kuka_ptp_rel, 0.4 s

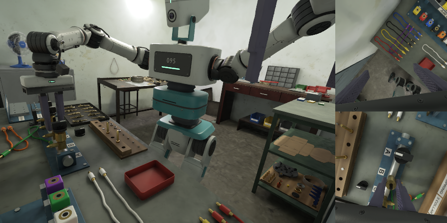R joints 109 15 -121 59 -60 79 128, 590 -149 937, 0 0 -100, 100 -4 0, 27. L joints 145 49 -131 60 117 -110 40, 464 464 1175, 0 0 -100, 59 -81 0, 128. Torso joints 327. Base. Camera 811 461 1195, -78 -54 -32, -59 81 8

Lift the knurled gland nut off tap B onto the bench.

R: PTP_REL {A1 -1.47, A2 1.14, A3 4.27, A4 0.47, A5 -3.86, A6 1.99, A7 -47.67}
R: GRIP(0.0)
L: PTP_REL {A1 0.10, A2 0.06, A3 0.00, A4 0.06, A5 -0.01, A6 -0.04, A7 0.01}
